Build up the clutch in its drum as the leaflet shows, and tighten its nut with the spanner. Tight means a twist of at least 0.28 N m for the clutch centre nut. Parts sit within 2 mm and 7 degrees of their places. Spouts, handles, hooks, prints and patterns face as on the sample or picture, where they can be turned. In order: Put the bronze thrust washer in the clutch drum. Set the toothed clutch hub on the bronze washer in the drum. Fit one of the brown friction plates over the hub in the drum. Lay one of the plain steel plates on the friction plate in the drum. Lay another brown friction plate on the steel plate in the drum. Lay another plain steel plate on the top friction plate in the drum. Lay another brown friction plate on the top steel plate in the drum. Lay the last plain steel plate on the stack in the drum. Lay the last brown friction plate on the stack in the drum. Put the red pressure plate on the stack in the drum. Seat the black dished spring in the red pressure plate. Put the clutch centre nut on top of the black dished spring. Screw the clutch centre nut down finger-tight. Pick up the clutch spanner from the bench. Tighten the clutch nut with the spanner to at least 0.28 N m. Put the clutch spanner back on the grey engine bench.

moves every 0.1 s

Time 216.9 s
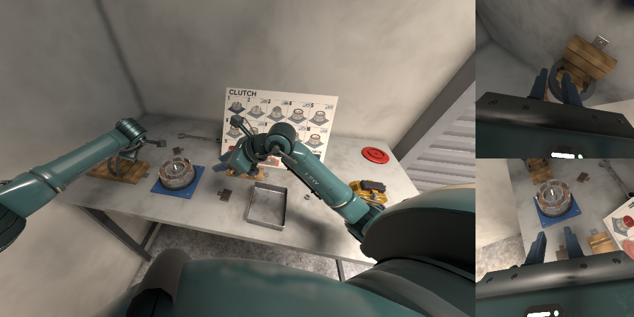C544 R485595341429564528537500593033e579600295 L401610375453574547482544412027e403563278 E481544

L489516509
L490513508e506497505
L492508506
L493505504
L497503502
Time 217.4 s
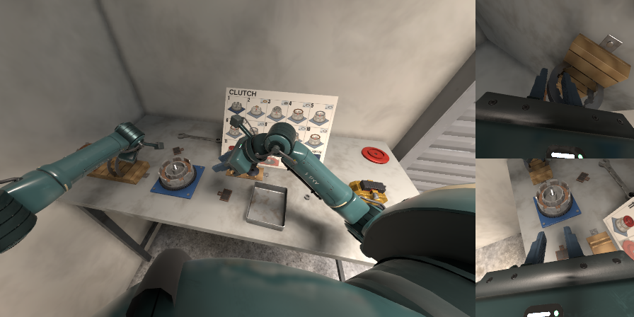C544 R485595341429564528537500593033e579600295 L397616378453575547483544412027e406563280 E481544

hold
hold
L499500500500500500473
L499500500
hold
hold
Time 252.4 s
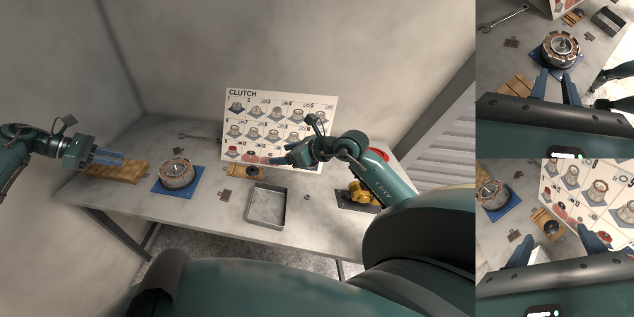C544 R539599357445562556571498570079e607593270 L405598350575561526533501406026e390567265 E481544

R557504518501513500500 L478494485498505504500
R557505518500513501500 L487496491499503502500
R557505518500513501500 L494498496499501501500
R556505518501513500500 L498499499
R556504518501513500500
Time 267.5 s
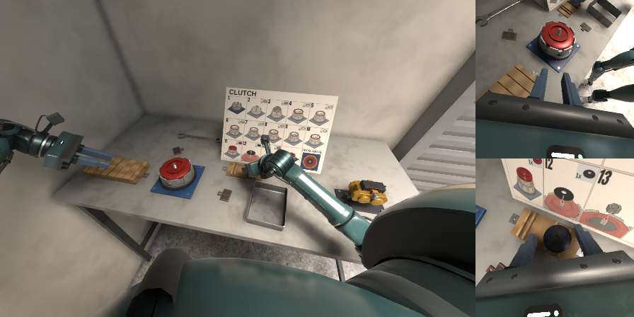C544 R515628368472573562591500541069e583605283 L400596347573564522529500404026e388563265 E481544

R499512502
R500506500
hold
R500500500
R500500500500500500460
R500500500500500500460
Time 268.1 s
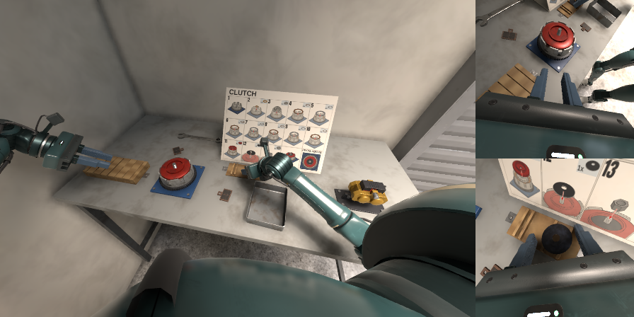C544 R515630368472573562591500541066e582606282 L400596347573564522529500404026e388563265 E481544

R500500500500500500460
R500500500500500500460
R500500500500500500490
R500500500500500500490
R500500500500500500490
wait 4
R500495500
R500488500500499500500
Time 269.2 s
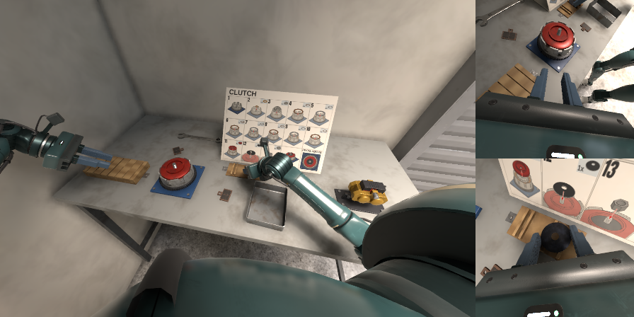C544 R515629368472573562591500542053e582606283 L400596347573564522529500404026e388563265 E481544

R497477499500496500500
R490471499500492500500
R472474497499487500500
R455481495499484500500
R445485493500483500500
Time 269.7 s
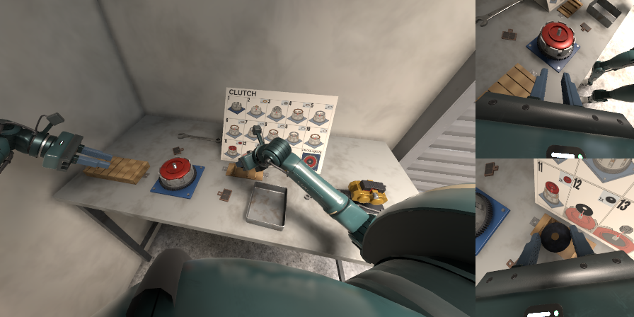C544 R504618367462573556583500556053e579603291 L400596347573564522529500404026e388563265 E481544

R443485493500483500500
R444485493500483500500
R445485493500483500500
R445485493500483500500
R445485493500483500500
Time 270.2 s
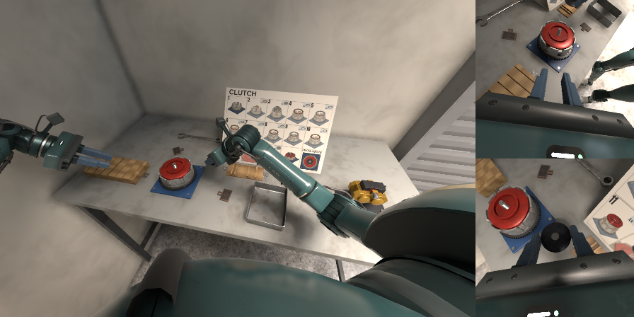C544 R475610363447573542562500579053e562599303 L400596347573564522529500404026e388563265 E481544

R445485493500483500500e461487517
R446485493500483500500e460485515
R447486493500483500500e460482514
R450488493500483501500e463481512
R461498494500485501500
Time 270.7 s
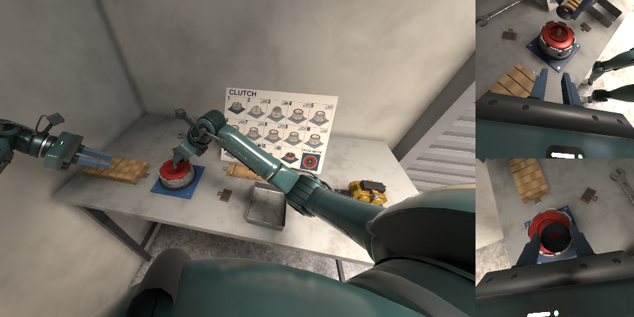C544 R447603360436573523534500594053e542590312 L400596347573564522529500404026e388563265 E481544

R476509496500487500500
R489515498500491500500
R497513499500494500500
R500508499
hold
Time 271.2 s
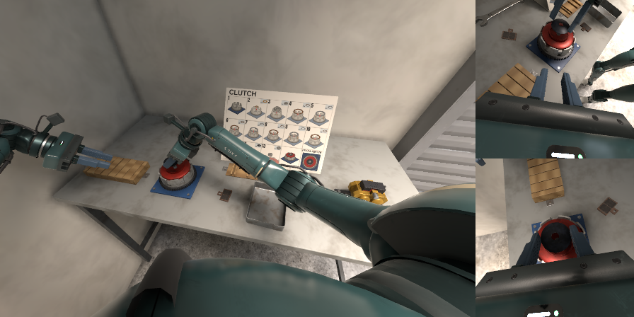C544 R440608358433573513519500598053e537588312 L400596347573564522529500404026e388563265 E481544

hold
hold
R502502501500500501500
R503505501500500502500
R503509501
R502511500
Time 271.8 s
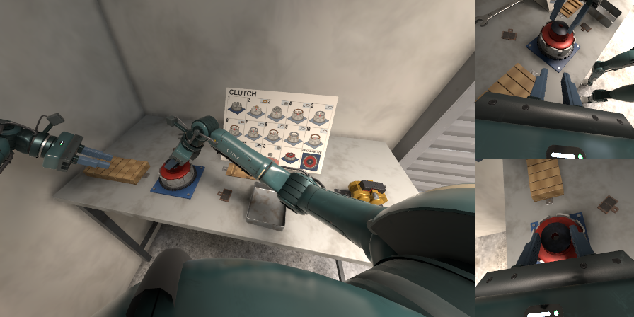C544 R441610359432572513520500598053e538590311 L400596347573564522529500404026e388563265 E481544

R501512500
R500510500
hold
R500501500500500500511
hold
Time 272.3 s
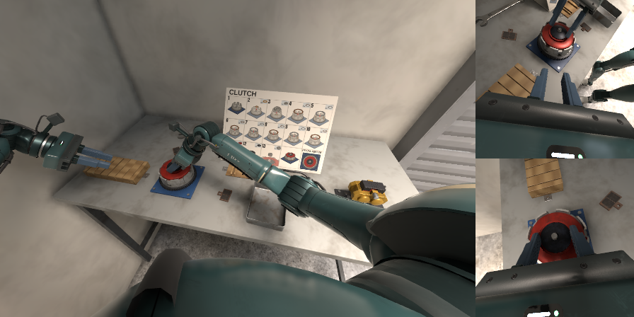C544 R441614358432572513520500598054e539591310 L400596347573564522529500404026e388563265 E481544

hold
hold
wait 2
R500494500
R501488499501499499466
R508482498501495498500
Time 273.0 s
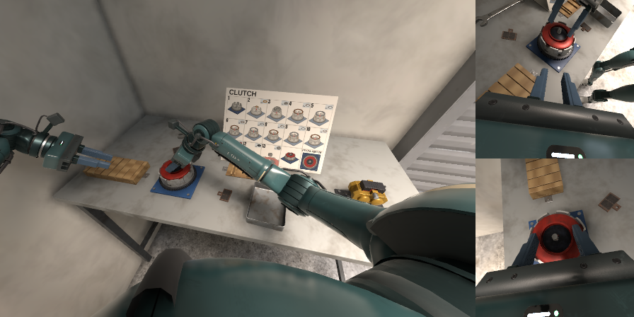C544 R441611358432572513519500598058e539590311 L400596347573564522529500404026e388563265 E481544

R518481496501491496500
R535485493502488494500
R549491491503486493500e534500505
R557496489502485493500
R558496489502485493500
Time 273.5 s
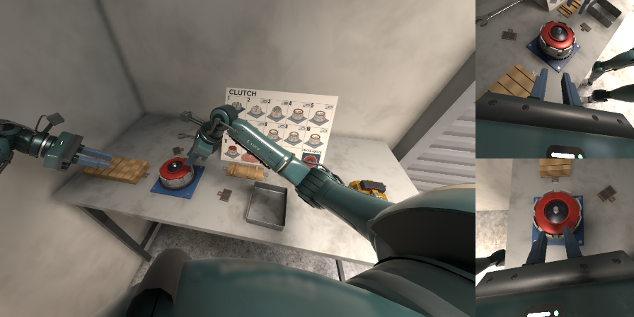C544 R460605355438578503498494600030e553588314 L400596347573564522529500404026e388563265 E481544

R558497489502485493500 L500500500
R557498489502485493500
R558500490502485492500e539494496
R559501490502484492500e538494493
R559504489502484492500
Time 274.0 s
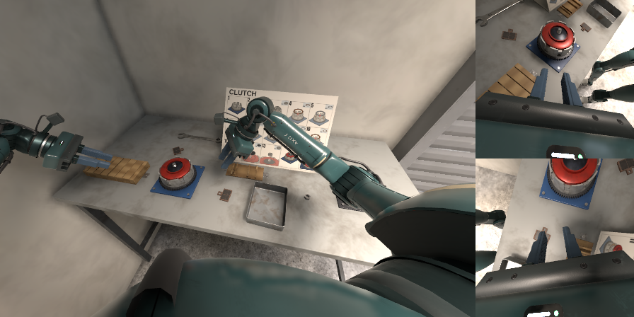C544 R490604349449586492471491595030e574585313 L400596347573564522529500404026e388563265 E481544

R559506490502485493500
R558509490502485493500
R558510491502485493500
R558512491502485492500
R557514491502485492500
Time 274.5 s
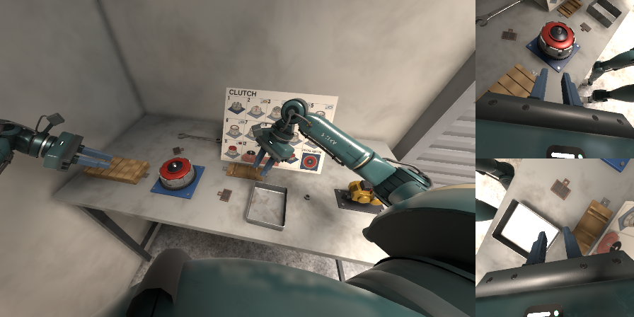C544 R520608344463592485445492583030e595579306 L400596347573564522529500404026e388563265 E481544

R556516491503485493500e533487480
R556517491503485493500e532486478
R556518491502485493500
R555518492502485493500
R550516493502487493500
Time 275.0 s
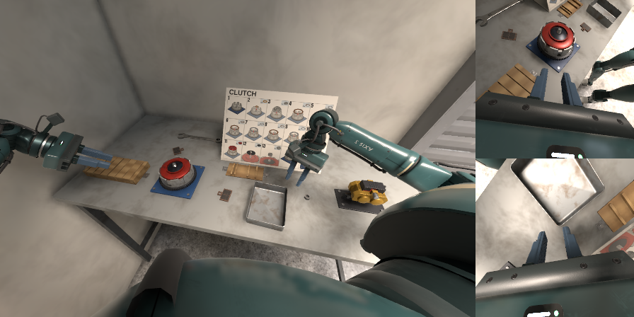C544 R549617340480596482424496565030e611570295 L400596347573564522529500404026e388563265 E481544

R543513494502489494500
R531509496502492496500
R519506497501494497500
R508503499
R503501499
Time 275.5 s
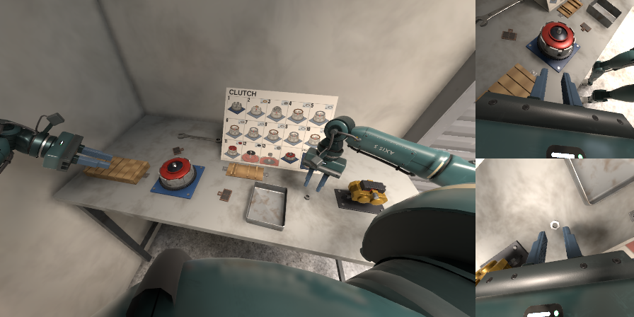C544 R564622338489598482416500554030e618563289 L400596347573564522529500404026e388563265 E481544

hold
hold
R498504499
R497509498
R497516497501500500500
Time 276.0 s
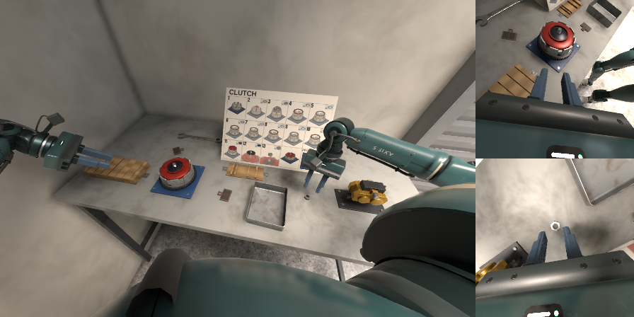C544 R563623337489598482416500554030e617564289 L400596347573564522529500404026e388563265 E481544

R497520497
R498521497
R498518498
R499513499
R500509500
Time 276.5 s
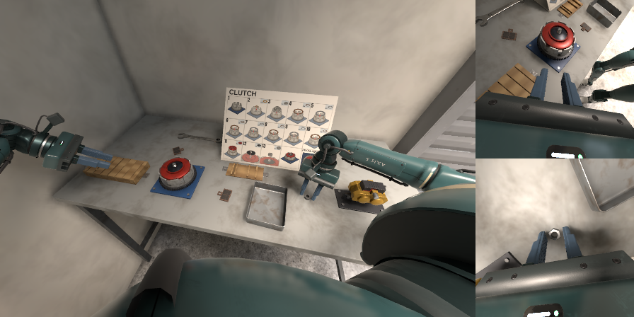C544 R562632336489598483416500554030e616567288 L400596347573564522529500404026e388563265 E481544

R501506500
hold
hold
R500499500500501500470
hold
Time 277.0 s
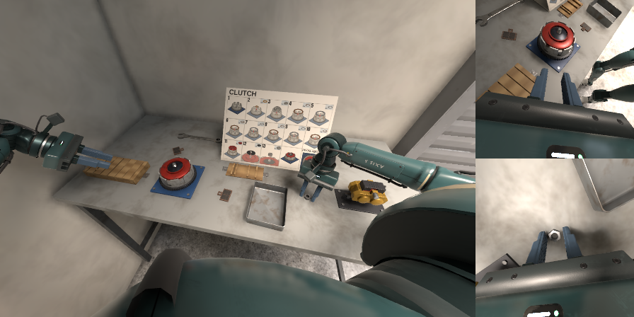C544 R562634336489598483416500555029e616568288 L400596347573564522529500404026e388563265 E481544

R500500500500500500500
hold
hold
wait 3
R500494500
R499487500
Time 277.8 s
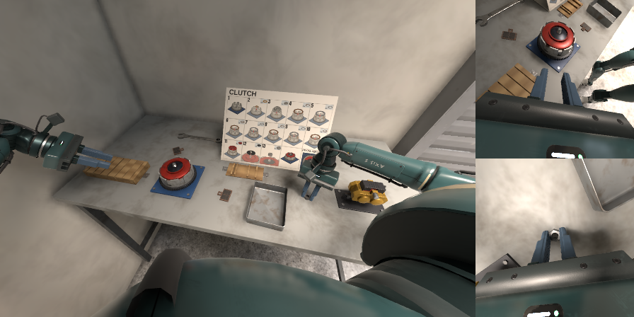C544 R562633335489598483416500555018e617567288 L400596347573564522529500404026e388563265 E481544

R495477501500503500500
R488470502500506500500
R472470505500508500500
R456476507500510501500
R447479509500511500500
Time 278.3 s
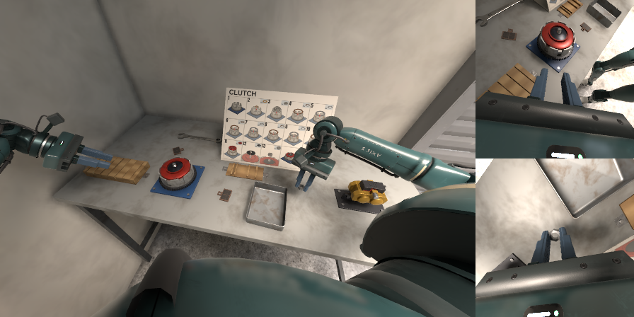C544 R551620338487598484423500563018e612570294 L400596347573564522529500404026e388563265 E481544

R447479510500511500500
R447479510500511500500e464511531
R448480509500511501500e467498532
R447480510500511501500e467491532
R447482510500512500500e463492530
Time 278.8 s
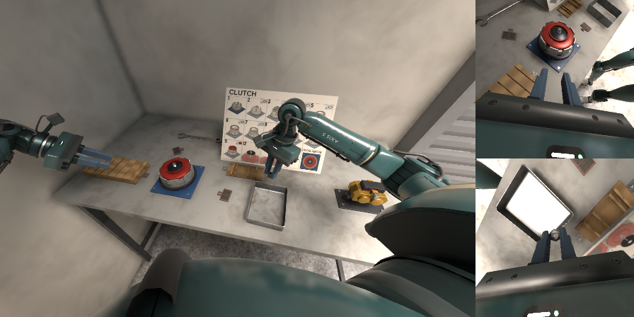C544 R524609343484598487437500577018e594574310 L400596347573564522529500404026e388563265 E481544

R446483510501512500500e460492528
R445486510501511500500e459491525
R444488511501511501500
R444490511501511501500
R444492510501511501500
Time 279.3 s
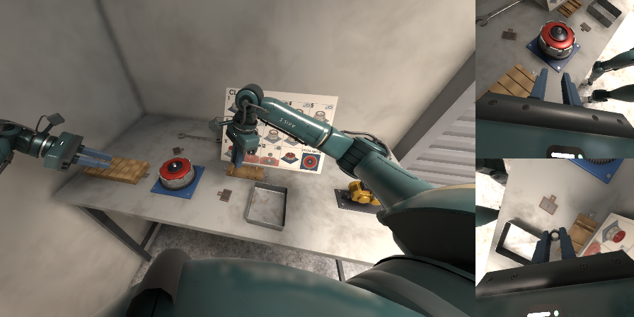C544 R495602348482598490454500589018e571570323 L400596347573564522529500404026e388563265 E481544

R444494511501512500500
R444496511500512500500
R444498511500511501500
R444499511501511501500
R444500512502511501500
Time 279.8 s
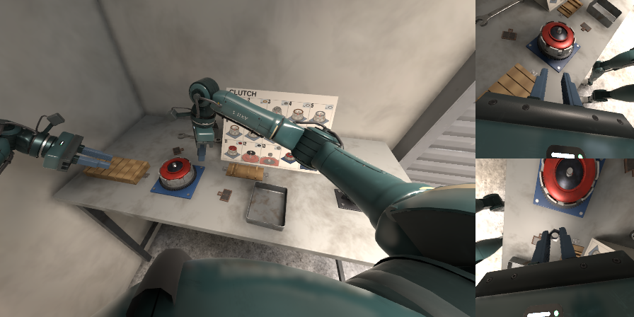C544 R466600353480598494473501596018e543565326 L400596347573564522529500404026e388563265 E481544

R444501512501511501500
R447502511501511501500
R459509509501510501500
R473516507501508501500
R488519505501506501500
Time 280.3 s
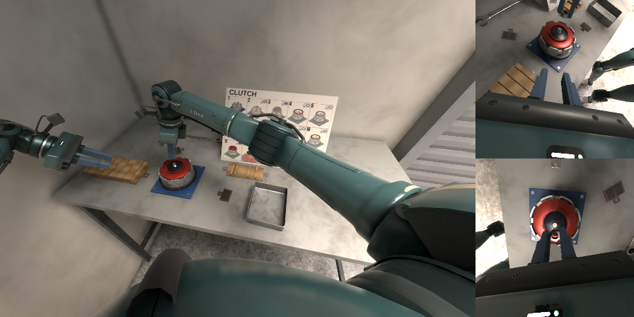C544 R442604358480598498490500600018e518557321 L400596347573564522529500404026e388563265 E481544

R496515502501504501500
R500509501500502500500
hold
hold
hold
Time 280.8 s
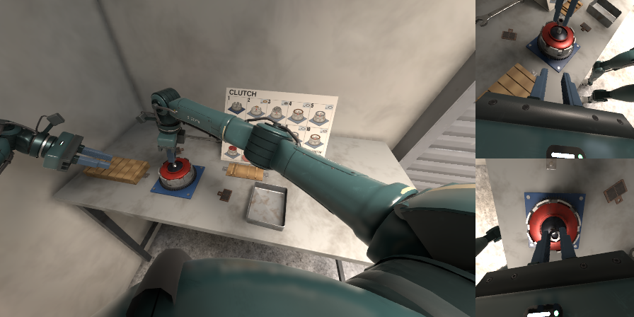C544 R441608358479598499494500600018e517559320 L400596347573564522529500404026e388563265 E481544

R500504498499499500500
R499508496498498500500
R499510496
R499510498
R500510500
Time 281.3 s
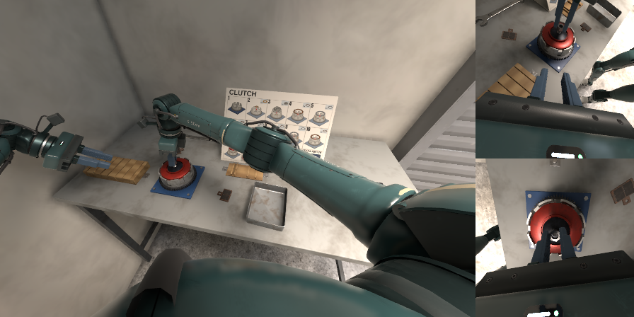C544 R441612357479598497492501600018e516560319 L400596347573564522529500404026e388563265 E481544

R500509500
R500505500
hold
hold
R500501500500500500512
hold
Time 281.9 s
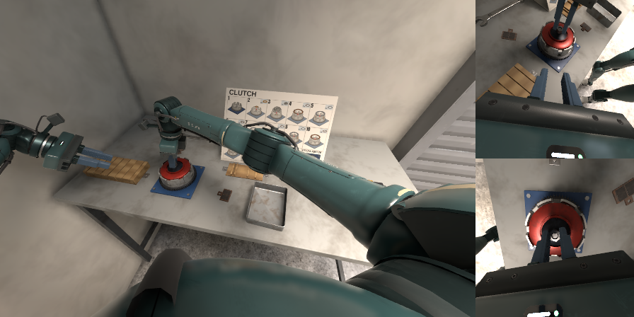C544 R441614357479598497492501600018e516561319 L400596347573564522529500404026e388563265 E481544

hold
hold
hold
hold
R500496500
R500490500500501501500
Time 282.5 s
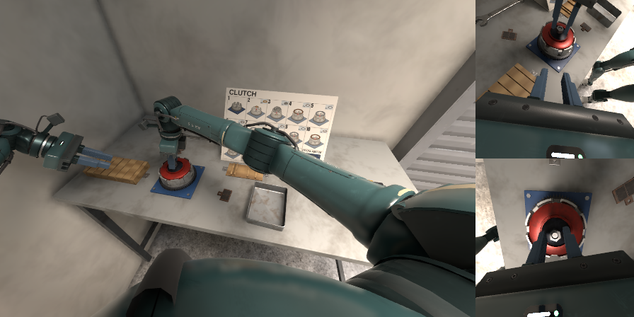C544 R441613357479598497492501600030e516561319 L400596347573564522529500404026e388563265 E481544

R501481501501504504500
R505477502502507508500
R516481504502509511500e540519512
R527488507503511512500
R533491509503512513500
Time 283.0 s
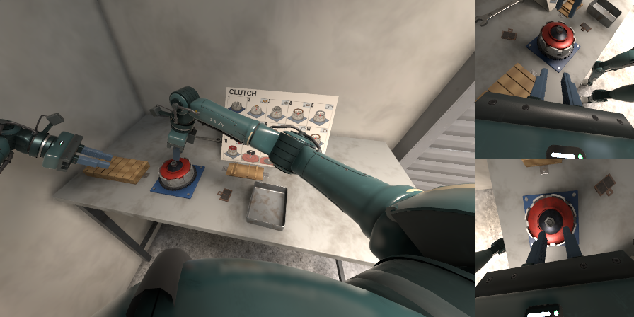C544 R449603360464593506508497600030e532566323 L400596347573564522529500404026e388563265 E481544

R534491508503511513500
R534491507503511513500
R534491508503512513500
R534491509503512513500
R534491509503511513500e543517487
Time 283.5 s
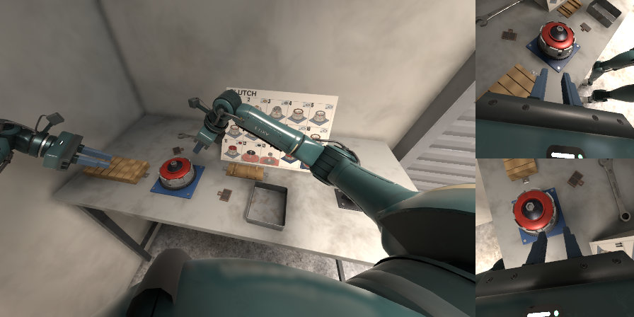C544 R467598364446581521531496595030e558576322 L400596347573564522529500404026e388563265 E481544

R534490509503511513500
R534490509503511513500
R533490509503511512500
R530492508503510511500
R522494506502508509500
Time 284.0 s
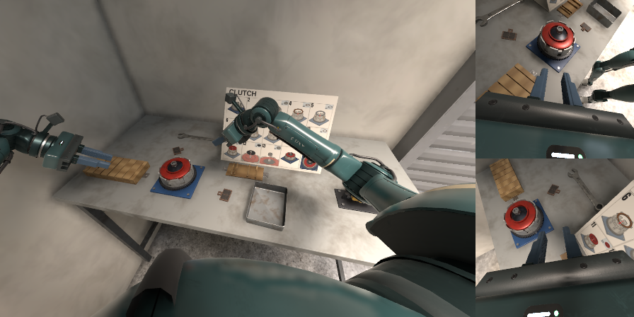C544 R484593369435567537549499587030e579582313 L400596347573564522529500404026e388563265 E481544

R514496504502505506500
R506498502
hold
hold
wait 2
L501500500499499500500
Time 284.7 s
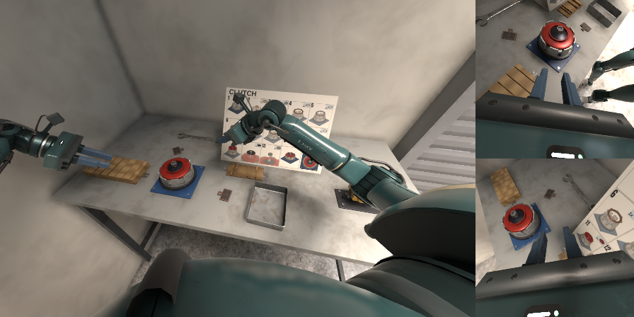C544 R486593370434564540552500586030e583583311 L400596347573564522529500404026e388563265 E481544

L502500500497498500500
L503501501495497500500
L504501501493496500500
L505501501491495499500
L506501501490494499500
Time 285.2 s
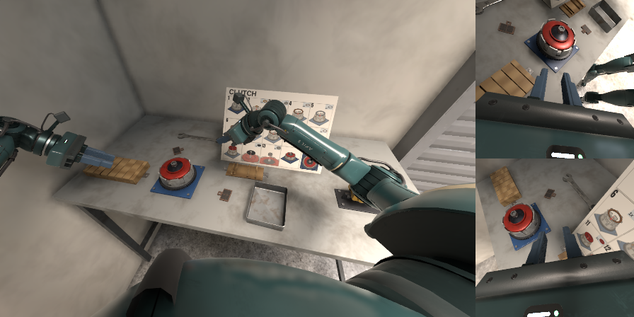C544 R486593370434564540552500586030e583583311 L402596347572566520536488407026e389563266 E481544

L506502502489493500500e506501505
L507502502487491500500e506502506
L508502502485490500500
L509502502484489500500
L509502503484487501500
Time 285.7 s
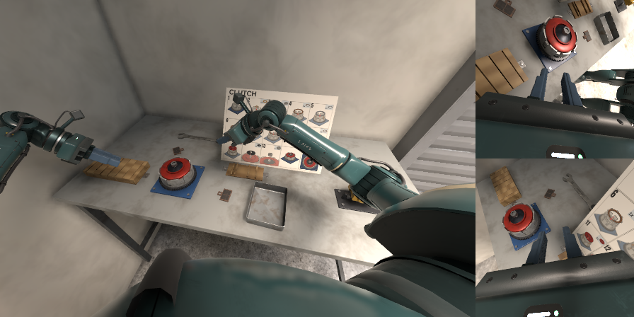C544 R486593370434564540552500586030e583583311 L406598348569571514551466421026e392563269 E481544

L510502503483486501500
L511502503481485501500e509501507
L511502503480484501500e510501508
L511502503480482502500e508501507
L511501503479481503500e508498507
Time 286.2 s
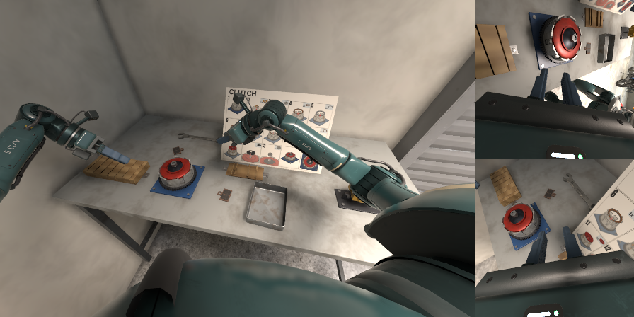C544 R486593370434564540552500586030e583583311 L412598350564577508571446455026e395563272 E481544

L512501503479479504500e508499507
L512501503479478504500e509500507
L512501503479477505500e509499507
L512501503479476505500e510499508
L512500504480475506500e510498508
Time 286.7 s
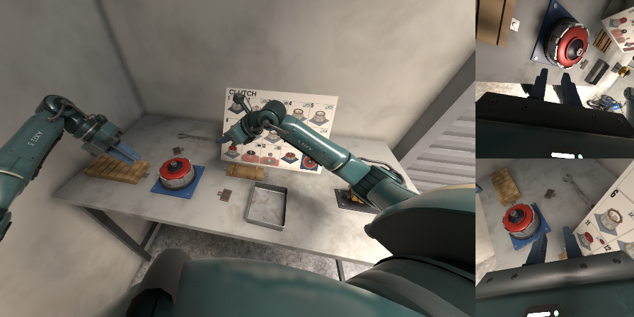C544 R486593370434564540552500586030e583583311 L418599351555584502583445508026e400562276 E481544

L512499504480473506500e510498508
L512499504481472507500e510498508
L512499504482472507500e510498508
L512498504482471508500e512498507
L512498504483470508500
